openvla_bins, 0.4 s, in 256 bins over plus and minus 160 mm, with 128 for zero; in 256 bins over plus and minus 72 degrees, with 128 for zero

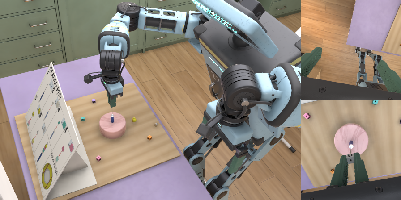R -150 9 1295, -7 71 70, -44 -65 61, 13. L 167 120 812, -6 70 71, -44 -66 61, 110. Base. Camera 1109, 6 -70 -71

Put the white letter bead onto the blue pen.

128 130 131 128 128 128 0 128 128 128 128 128 128 255 128 128 128
